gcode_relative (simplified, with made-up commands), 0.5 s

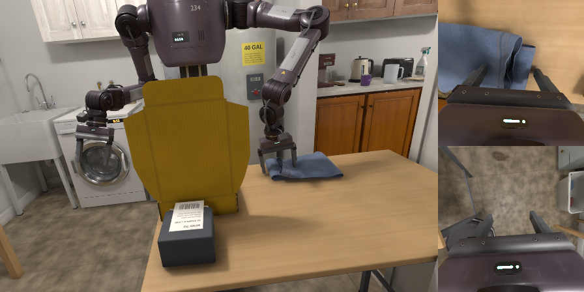R 343 -384 127, 28 -24 -93, -9 -97 22, 81. L 371 273 28, 0 13 -99, -8 -99 -12, 104. Base. Camera 1169 -1 436, -93 7 -35, 10 99 -8

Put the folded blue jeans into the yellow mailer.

T2 G91 G1 X-0.1 Y0.1 Z-4.8 A0.0 B0.0 C0.0 S104.0
